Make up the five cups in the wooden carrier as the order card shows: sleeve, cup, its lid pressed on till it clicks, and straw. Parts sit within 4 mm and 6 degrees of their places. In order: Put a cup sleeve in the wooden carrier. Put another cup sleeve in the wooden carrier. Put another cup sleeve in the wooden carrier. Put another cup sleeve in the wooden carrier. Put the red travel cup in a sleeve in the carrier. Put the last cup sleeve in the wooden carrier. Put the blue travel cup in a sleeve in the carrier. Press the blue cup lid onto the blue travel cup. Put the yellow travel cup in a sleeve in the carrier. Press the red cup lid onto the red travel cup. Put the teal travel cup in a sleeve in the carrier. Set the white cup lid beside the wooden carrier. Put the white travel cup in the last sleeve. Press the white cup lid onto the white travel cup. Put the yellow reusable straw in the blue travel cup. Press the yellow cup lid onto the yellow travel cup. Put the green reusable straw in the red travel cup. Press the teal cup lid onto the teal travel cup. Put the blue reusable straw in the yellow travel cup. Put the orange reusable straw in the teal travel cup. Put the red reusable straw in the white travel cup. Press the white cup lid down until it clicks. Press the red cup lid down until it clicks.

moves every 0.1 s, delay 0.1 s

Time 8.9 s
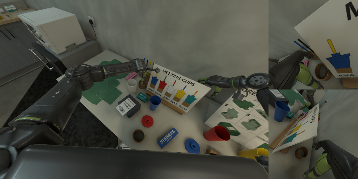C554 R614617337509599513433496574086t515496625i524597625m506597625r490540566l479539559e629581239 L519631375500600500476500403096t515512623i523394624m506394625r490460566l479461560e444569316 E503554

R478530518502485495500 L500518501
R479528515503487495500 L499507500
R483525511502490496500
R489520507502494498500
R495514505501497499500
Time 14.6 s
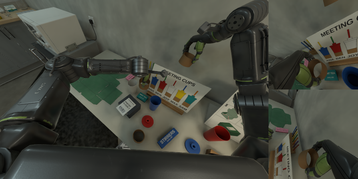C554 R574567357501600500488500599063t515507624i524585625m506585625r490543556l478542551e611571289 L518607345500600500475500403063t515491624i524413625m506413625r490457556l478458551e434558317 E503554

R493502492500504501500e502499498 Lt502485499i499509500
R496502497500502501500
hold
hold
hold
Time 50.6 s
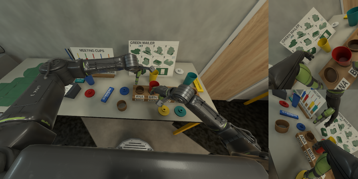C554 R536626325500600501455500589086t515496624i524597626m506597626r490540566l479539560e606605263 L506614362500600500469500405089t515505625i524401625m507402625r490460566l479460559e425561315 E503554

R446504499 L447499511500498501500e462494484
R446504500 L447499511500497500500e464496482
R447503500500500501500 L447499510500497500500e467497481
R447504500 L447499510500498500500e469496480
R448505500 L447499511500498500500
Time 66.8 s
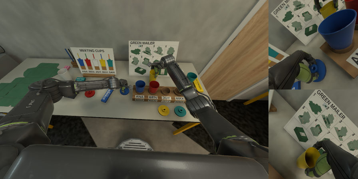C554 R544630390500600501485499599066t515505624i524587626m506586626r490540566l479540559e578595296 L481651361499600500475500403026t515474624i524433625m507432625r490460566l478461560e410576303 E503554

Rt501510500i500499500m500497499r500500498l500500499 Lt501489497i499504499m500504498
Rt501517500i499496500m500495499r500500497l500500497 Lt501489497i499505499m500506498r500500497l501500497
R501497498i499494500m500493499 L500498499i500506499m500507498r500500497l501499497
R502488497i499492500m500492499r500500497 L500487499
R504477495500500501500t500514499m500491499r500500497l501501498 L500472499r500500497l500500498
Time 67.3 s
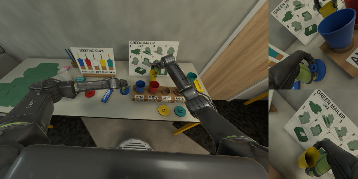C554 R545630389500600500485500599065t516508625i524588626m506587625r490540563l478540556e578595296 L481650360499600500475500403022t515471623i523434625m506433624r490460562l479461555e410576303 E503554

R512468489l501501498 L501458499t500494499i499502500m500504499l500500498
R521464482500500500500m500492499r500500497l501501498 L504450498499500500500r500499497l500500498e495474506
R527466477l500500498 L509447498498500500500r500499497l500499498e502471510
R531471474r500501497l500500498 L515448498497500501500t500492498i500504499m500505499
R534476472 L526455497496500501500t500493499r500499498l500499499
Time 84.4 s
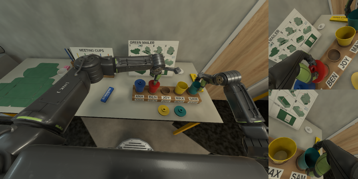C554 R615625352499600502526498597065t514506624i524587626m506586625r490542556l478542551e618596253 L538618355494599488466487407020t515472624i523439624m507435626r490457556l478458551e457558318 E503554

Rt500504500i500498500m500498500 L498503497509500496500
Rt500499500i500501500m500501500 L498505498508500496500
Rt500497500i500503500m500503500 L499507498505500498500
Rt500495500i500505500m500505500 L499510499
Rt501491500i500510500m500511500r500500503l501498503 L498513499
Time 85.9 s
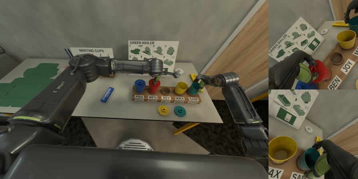C554 R615627351500600502526498597084t515497624i524597626m506597625r490541566l479539559e618597253 L538615354499600499465499406020t515472624i523439625m506435626r490457556l478458551e454557318 E503554

L499494499
Lt500491497i499503499
L499498500t500489497m499508497
L499498499t500487497i499504499m499509497
Lt500488497
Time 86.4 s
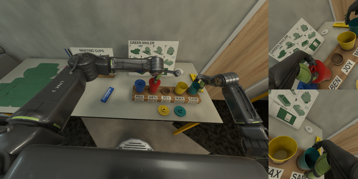C554 R615627351500600502526498597084t515497624i524597626m506597625r490540566l479539559e618597253 L538613355499600499465499406020t515472624i523439625m506435626r490457556l478458551e454556318 E503554

hold
hold
L500508500
L501517500500501501500
L500517499
L499511499t499491497i500503499m500507497
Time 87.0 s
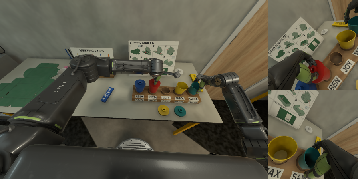C554 R615627351500600502526498597084t515497624i524597626m506597625r490540566l479539559e618597253 L538617355498600499465498406020t515472624i523439625m506435626r490457556l478458551e455558318 E503554

L499505499t500497499i500501499m500502499
Lt500501500i500499500m500499500
Lt500503500i500496500m500496500
Lt500505500i500494500m500495500
Lt500508500i500490501m500491500r500500503l500502504
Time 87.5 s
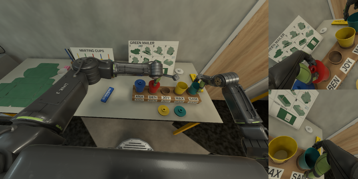C554 R615627352500600502526498597084t515497624i524597626m506597625r490540566l479539559e618597253 L538620355498600499465498406024t515474624i523437624m506433626r490457556l478458551e455560318 E503554

Lt500509500r500501504l500501503
Li500494501m501494500r500502507l501502506
R499496499 L499497499t500505501i501495501m501499500r500501504l501500503
R499485499 L498487499i501496500m501501500r500499503l500500503
R498472501t500506500i500496500m500494500 L497475499t500506500i500491500m500495500r500500502l500500502e498485502
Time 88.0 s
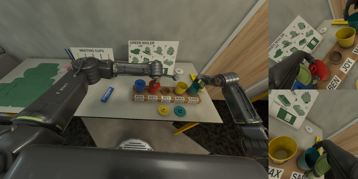C554 R615626351500600502526499597084t515497624i524597626m506597625r490540566l479539559e618596254 L538620355498600499465498406044t515484624i524426626m506425625r490459563l479460557e455559318 E503554

R495467508499501499500t500512500i500489500m500488500 L487473500t500515500i500482500m500483500r500500502e490482503
R491470515t500512500m500488500 L475478501500499500500t500520500i500478500m500477500
R489482518t500512500i500490500m500488500 L460486502500498499500t500515500r500501501l501500501
R491493515499501499500t500511500i500490500m500489500 L449494503500498499500r500501501
R494498508t500503500i500490500m500495500 L445499503500498500500e453497495
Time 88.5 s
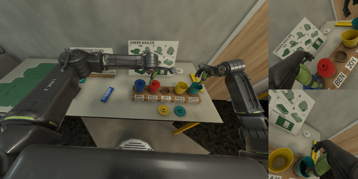C554 R612613357500600501527499596059t515510624i524585626m506583626r490540566l479539559e617593263 L528609355498600499466499406084t515503625i524404626m507404626r490459565l478460558e444553319 E503554

Rt500502500i500496500m500496500 L445501503500498500500r500500501
Rt500498500i500499500m500499500 L445501502500498500500l500501501
Rt500504499i500498499m500497499 L444502502500498500500
Rt500503500m500499500 L444502504500498500500e454498481
Rt500504500i500496500m500497500 L445503504500498500500e458498479
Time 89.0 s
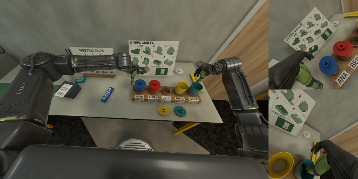C554 R612613359501600500528500596044t515517624i524576625m506575625r490540566l479539559e616593266 L495610357499600500470500405088t515505625i524402626m507402626r490460566l479461560e412553310 E503554

Rt500499500i500501500m501500500 L450505503500498500500e464501479
Rt499500500i500501500 L458508502500498500500e471502481
Ri500501500m500501500 L470511501
Rt500501500 L481511501
L490510500
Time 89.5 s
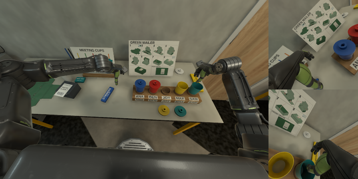C554 R612612360501600500528500596042t515518624i524576625m506575625r490540566l479539559e616592266 L473614359499600500473500404088t515505625i524402626m507402626r490460566l479461560e398554301 E503554

L494507500501499500500
L497503499
hold
L499499499
hold
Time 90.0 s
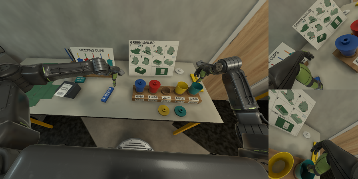C554 R612612360501600500528500596042t515518624i524575625m506575625r490540566l479539559e616592266 L471617359499600501474500403088t515505625i524402626m507402626r490460566l479461560e397555300 E503554

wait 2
B503499500
B511496500
L500500500 B523491500
B534487500
L503502504499500500500 B542484501
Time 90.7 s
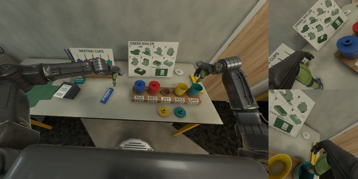C553 R612611361501600501528499596042t515518624i524575625m506575625r490540566l479539559e618593271 L471617360500600501474501403088t515505625i524402626m507402626r490460566l479461560e399555305 E503554

B547482501
B548481501
L499498498 B545482500
B539485500
B531489500
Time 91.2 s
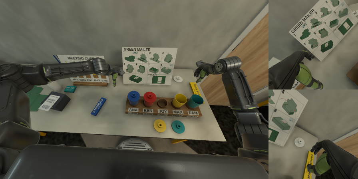C554 R612613359501600500528500596042t515518624i524575625m506575625r490540566l479539559e617592266 L471618359499600500474500403088t515505625i524402626m507402626r490460566l479461560e397555301 E503554

B520492501
B509496501
hold
hold
hold
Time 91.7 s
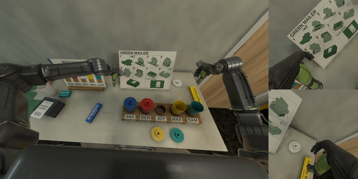C554 R611612359501600500528500596042t515518624i524575625m506575625r490540566l479539559e616592265 L471617358500600500474500403088t515505625i524402626m507402626r490460566l479461560e396555299 E503554

hold
hold
R500500501
hold
hold
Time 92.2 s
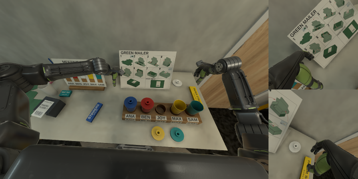C554 R612613360501600500528500596042t515518624i524575625m506575625r490540566l479539559e616592266 L471617359500600500474500403088t515505625i524402626m507402626r490460566l479461560e397555300 E503554

hold
R497493503 L490490497500499500500
R495491509 L479481496500497500500
R491502515 L467475495500495500500
R488517520 L458473494500493500500
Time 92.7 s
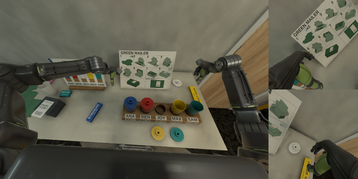C554 R611611362501600500528500596042t515518624i524575625m506575625r490540566l479539559e615592268 L467613358500600500476500403088t515505625i524402626m507402626r490460566l479461560e394553298 E503554

R486528524 L453474493500491500500
R485532526501500500500 L451475493500490500500
R485534527 L450477495500489500500e479491470
R486534526 L449479496500489501500e482492471
R489534522 L449481498500489501500e485495473
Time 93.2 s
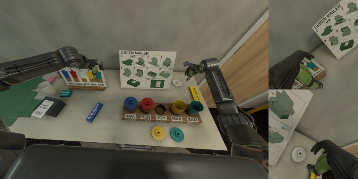C554 R603628377501600500527500596042t515518624i524575625m506575625r490540566l479539559e603596280 L439599355500600500495500400088t515505625i524402626m507402626r490460566l479461560e379547278 E503554

R491533517 L449484499500488501500e488498476
R495526510501500500500 L448485501500487501500e490498478
R498519504 L447487504500487500500e492498481
R500510501 L447492505500487500500
L447495506500487501500
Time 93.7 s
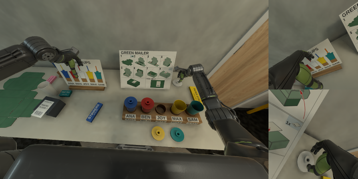C554 R600641383501600500527500596042t515518624i524575625m506575625r490540566l479539559e597598283 L413592355499600500516500401088t515505625i524402626m507402626r490460566l479461560e374546267 E503554

L447500506500488501500
L447503506500489501500
L447507504500490501500
L448510502500491500500
L449513500501492500500
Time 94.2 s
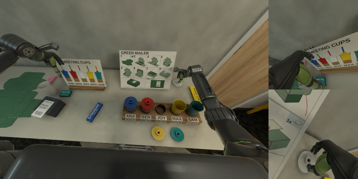C554 R600642384501600500527499596042t515518624i524575625m506575625r490540566l479539559e597598284 L380594359499600499539500408088t515505625i524402626m507402626r490460566l479461560e372548261 E503554

L450515498501493501500
L450517496500493501500
L452519495500494500500
L453522494501495500500
L455523493501496500500e501502505
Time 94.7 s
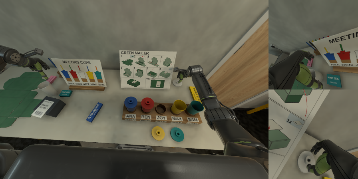C554 R600642384501600500527499596042t515518624i524575625m506575625r490540566l479539559e597598284 L355602358499600499550500413088t515505625i524402626m507402626r490460566l479461560e372549260 E503554

L461523492501497500500e501503507
L468522493501497501500e502504508
R501500498 L478520493500498501500
L488516495
L495512496
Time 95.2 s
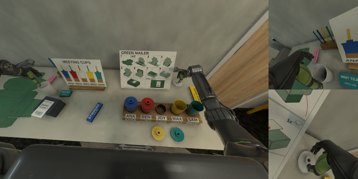C554 R600642384501600500527499596042t515518624i524575625m506575625r490540566l479539559e597598283 L335617354499600500555500416088t515505625i524402626m507402626r490460566l479461560e373552263 E503554

L498507497500499500500
L500502498
L501500499
hold
hold
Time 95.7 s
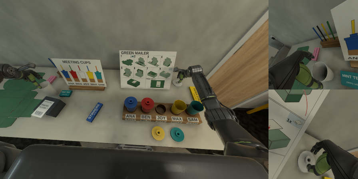C554 R600643384501600500528499596042t515518624i524575625m506575625r490540566l479539559e597598283 L333620353500600500555500417088t515505625i524402626m507402626r490460566l479461560e373553264 E503554

hold
hold
hold
R502499500 L502497499
L503497499
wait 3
R500505497 L505506497501500500500
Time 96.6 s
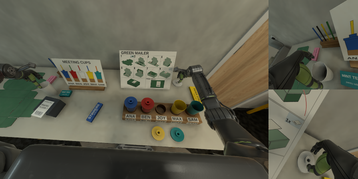C554 R601642384501600500527499596042t515518624i524575625m506575625r490540566l479539559e597598284 L334620353500600500555500417088t515505625i524402626m507402626r490460566l479461560e373552264 E503554

R499512496500500501500 L508513497
R499516496 L505518497
R500514498 L503517499
R501508499 L501511499
R501502499
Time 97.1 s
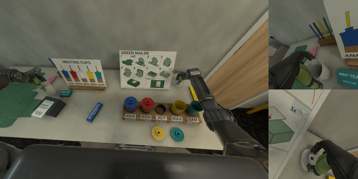C554 R600649383500600500527500596042t515518624i524575625m506575625r490540566l479539559e596600283 L336628353500600500555501417088t515505625i524402626m507402626r490460566l479461560e374555265 E503554

hold
Rt500506500i500494500m500494500 Lt500495500i500505500m500505500
Rt500512500i500488500m500488500 Lt500489500i500511500m500511500
Ri500488500m500488500 Lt500489500i500511500m500511500
Rt500502500i500498500m500499500 Lt500490500i500510500m500511500
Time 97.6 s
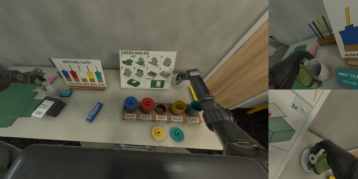C554 R600649383500600500527500596025t515526625i524566626m506566626r490540566l479539559e596600283 L335628353500600500555501417069t515495625i524412626m507411626r490460566l479461560e374555265 E503554

Rt501506498i499499499m500499498r500500498l500501499 Lt500498500i499500500m500501500l500500499
Rt501512496i499497498m500497497r500500497l501500497 Lt500493500i499501500m500502499r500500498l500499498
Rt501510497l501501497 Lt500487500i499504500m500504499r500500497l501500497
Rt500507499m500496499r500500497 Lt500487500i500506500m500506499l501499497
Rt500506499i499495499r500500497l501501498 Lt501486499i500508500m500509499r500500497
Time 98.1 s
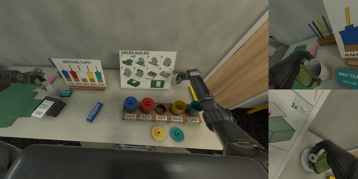C554 R600649383500600500527500596023t515528623i524566625m506566624r490540563l479540556e596600283 L336628353500600500555501417066t515493625i524413626m507412625r490460563l479461557e374555265 E503554

Rl500500498 Lr500500497l501499498
Rr500500497l500500498 Ll500500498
Lr500500497l500500498
Ri500496499r500501497l500501498 Ll500500498
R501497499 L502496499
R501486498 L506487501500501501500r500499497l500499498
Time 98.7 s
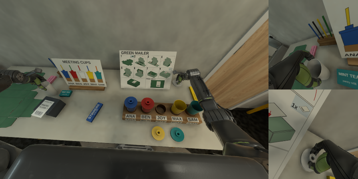C554 R600649383500600500527500596023t515528624i524566625m506566625r490541558l479541552e596600283 L336628353500600500555501417065t515493624i524414626m507413625r490460559l479460553e374554264 E503554

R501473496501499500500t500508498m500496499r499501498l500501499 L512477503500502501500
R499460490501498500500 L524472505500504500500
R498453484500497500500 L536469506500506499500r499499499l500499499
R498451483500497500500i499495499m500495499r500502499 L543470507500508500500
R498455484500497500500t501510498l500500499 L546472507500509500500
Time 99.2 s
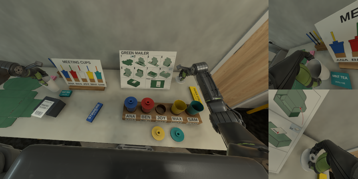C554 R599628378501600502524498597023t515528624i524566625m506566625r490542556l478542551e603597279 L350614357499600501547501412065t515493624i524414626m507413625r490458557l478458551e372551260 E503554

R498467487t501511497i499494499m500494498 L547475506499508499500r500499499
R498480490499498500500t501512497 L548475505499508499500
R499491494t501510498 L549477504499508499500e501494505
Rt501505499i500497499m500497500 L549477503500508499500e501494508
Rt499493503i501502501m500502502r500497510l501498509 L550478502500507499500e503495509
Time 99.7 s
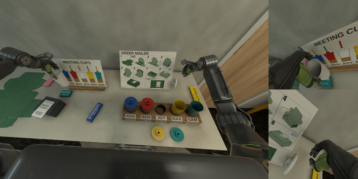C554 R598619374501600501521499598006t516539621i523560624m506560623r490543556l478542551e606595278 L376603360500600500533500406065t515493624i524414626m507413625r490457556l478458551e372549261 E503554

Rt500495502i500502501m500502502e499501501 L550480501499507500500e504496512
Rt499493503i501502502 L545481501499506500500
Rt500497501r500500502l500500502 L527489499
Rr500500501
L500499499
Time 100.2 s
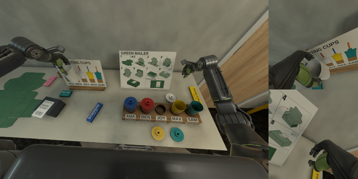C554 R598619373501600501521499598015t515532624i524562626m506562625r490540565l478539559e605595278 L393596361500600498526498403065t515493624i524414626m507413625r490457556l478458551e373548265 E503554

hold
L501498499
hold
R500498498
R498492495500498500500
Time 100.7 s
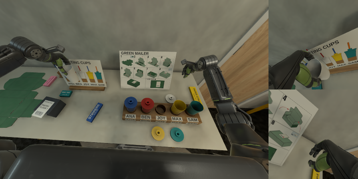C554 R598619373501600501521499598015t515532624i524562626m506562625r490540566l478539559e606595278 L394596361500600498526498403065t515493624i524414626m507413625r490457556l478458551e373548265 E503554

R495489490500494500500t500493500i500507499m500507500
R490496484500490500500t500486500i500514499m500514500
R486507478500487500500
R483515474500484500500
R482519472500483500500
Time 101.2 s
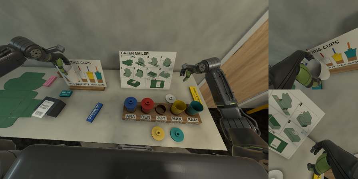C554 R591620364501600501501499600041t515519624i524575625m506575625r490540566l478539559e610598270 L394596361501600498526498403065t515493624i524414626m507413625r490457556l478458551e373548265 E503554

R481521472500483501500
R481521472500483501500
R481521472499483500500
R481521473499483500500
R483522476500485501500 Lt499486499r500499500
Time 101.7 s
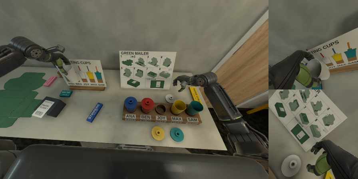C554 R580632349501600501468500595042t515518624i524576625m506575625r490540566l478539559e613601257 L394596361501600498526498403065t515493624i524414626m507413625r490457556l478458551e373548266 E503554

R487523480500488501500
R491520486500492500500
R495516492500495500500
R498511496 Lt501486500
R499507498500499500500
